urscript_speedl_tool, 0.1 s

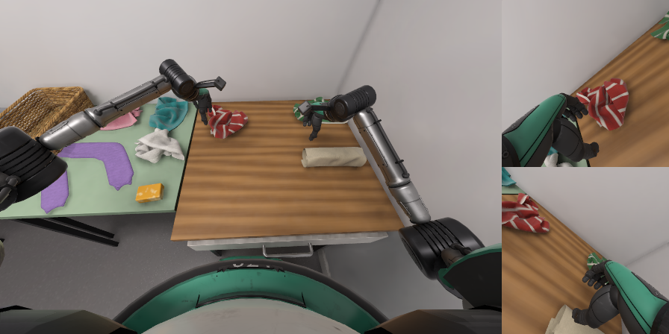R 206 413 445, -1 100 6, -7 -6 100, 52, tips 15 13 125, 21 80 125, 4 80 125, -13 80 122, -27 83 110. L -165 408 520, 1 100 0, -1 0 -100, 55, tips 15 -11 124, 21 -81 125, 4 -82 125, -13 -82 122, -28 -83 109. Base. Head 0 52. Camera 1348, 0 82 57, 100 0 0

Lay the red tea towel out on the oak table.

speedl(in_tool([0.000, 0.000, 0.000, 0.00, 0.00, 0.00]), a=5) # right
rq_move(117) # right
set_thumb([0.000, 0.000, 0.000]) # right
set_index([0.000, 0.000, 0.000]) # right
set_middle([0.000, 0.000, 0.000]) # right
set_ring([0.000, 0.000, 0.000]) # right
set_little([0.000, 0.000, 0.000]) # right
speedl(in_tool([0.022, -0.067, 0.111, 0.01, 0.00, -0.14]), a=5) # left
rq_move(131) # left
set_thumb([0.000, 0.000, 0.000]) # left
set_index([0.000, 0.000, 0.000]) # left
set_middle([0.000, 0.000, 0.000]) # left
set_ring([0.000, 0.000, 0.000]) # left
set_little([0.000, 0.000, 0.000]) # left
set_base([0.000, 0.000, 0.00])
set_head([0.00, 0.00])
